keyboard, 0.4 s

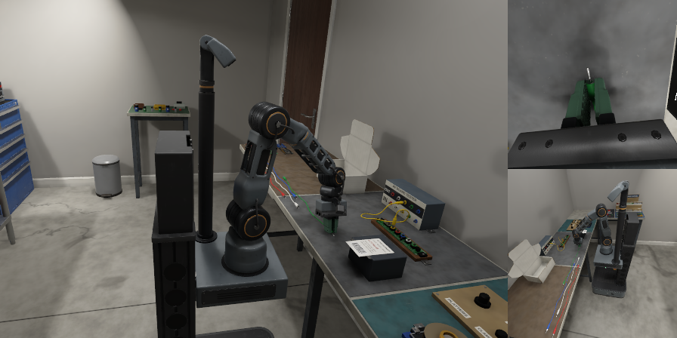R 308 581 1006, 6 97 -23, -97 1 -24, 10. Base. Camera 598, 2 35 94, 100 -6 0

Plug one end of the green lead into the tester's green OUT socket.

> d25 r45 w9 q10 x10
